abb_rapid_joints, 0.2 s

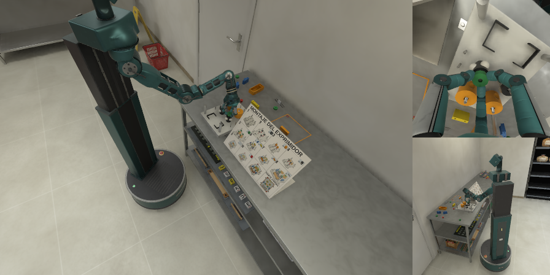R joints -48 40 73 -40 -101 -113, 477 332 99, 0 0 -100, -85 53 0, 24, tips 0 -22 152, 17 10 151, -16 9 151. Torso joints 724. Base. Camera 757 -550 1005, -27 55 -79, 88 48 3
MoveAbsJ [-47.6,39.8,73.4,-40.2,-101.3,-112.6], vmax, fine, tool0;
g_MoveTo 23.7;
Set_thumb [0.0,-22.4,152.2];
Set_index [16.8,9.7,151.0];
Set_middle [-16.2,9.3,151.2];
Set_torso [723.9];
Set_base [0.0,0.0,0.0];

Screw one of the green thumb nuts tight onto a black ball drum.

MoveAbsJ [-47.4,40.8,71.7,-41.2,-103.3,-109.0], vmax, fine, tool0;
g_MoveTo 8.7;
Set_thumb [0.0,-2.0,142.5];
Set_index [-4.9,-3.1,138.0];
Set_middle [5.8,-3.3,137.5];
